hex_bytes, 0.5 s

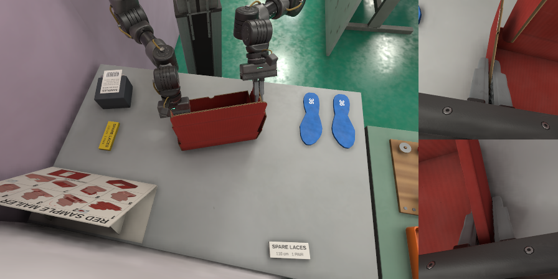R -159 775 384, 7 90 -44, -99 1 -13, 13. L 132 661 432, 8 73 -67, -99 -2 -14, 3. Base. Camera 798, -5 92 40, 100 6 0

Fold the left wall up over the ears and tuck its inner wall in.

800800800800800800E258008018008108017FFE08800800800
